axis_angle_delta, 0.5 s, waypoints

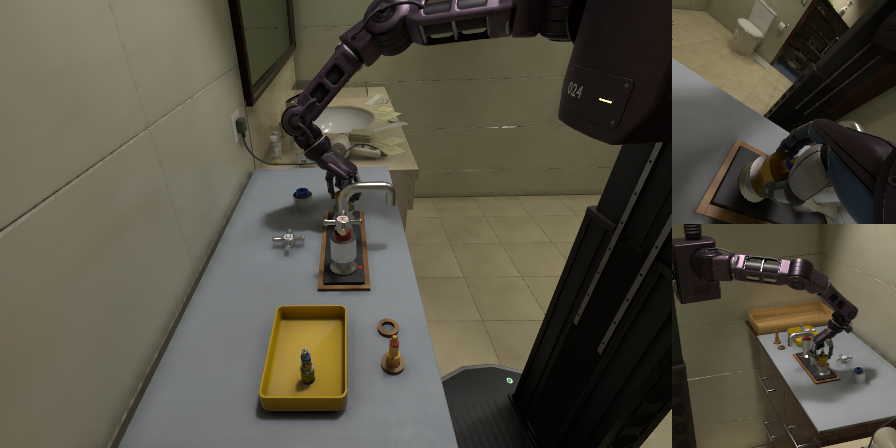R 438 -274 914, 0 0 -100, -95 33 0, 32, tips 12 16 105, 20 60 105, 5 62 105, -8 36 47, -18 35 43. Base. Camera 503 477 1321, -5 -84 -54, -100 8 -3

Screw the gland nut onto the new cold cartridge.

position: 0.0 0.1 0.0; rotation: 0.00 0.00 -1.00 61.2; gripper: 1.8; thumb: 0.1 1.8 -0.4; index: -0.1 -1.0 -0.2; middle: 0.0 -1.0 -0.3; ring: 0.0 -0.1 0.1; little: 0.0 0.0 0.0
base: 0.0 0.0 0.0
